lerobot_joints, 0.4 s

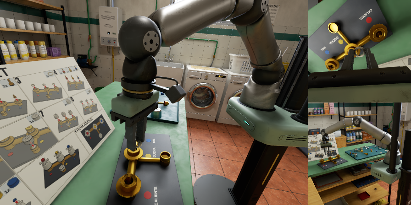R joints -32 53 4 62 -3 66 66, 598 367 985, 0 0 -100, 51 86 0, 27. Torso joints 573. Base. Camera 578 654 1210, -5 -92 -39, -100 2 8
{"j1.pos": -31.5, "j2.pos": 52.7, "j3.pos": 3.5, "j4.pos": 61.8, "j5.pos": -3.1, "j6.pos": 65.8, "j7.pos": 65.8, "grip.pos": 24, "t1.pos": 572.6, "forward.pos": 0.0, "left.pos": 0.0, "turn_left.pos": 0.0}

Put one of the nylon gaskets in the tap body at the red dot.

{"j1.pos": -35.9, "j2.pos": 63.1, "j3.pos": 3.3, "j4.pos": 45.8, "j5.pos": -3.1, "j6.pos": 71.1, "j7.pos": 69.2, "grip.pos": 0, "t1.pos": 572.7, "forward.pos": -0.2, "left.pos": 0.0, "turn_left.pos": 0.0}
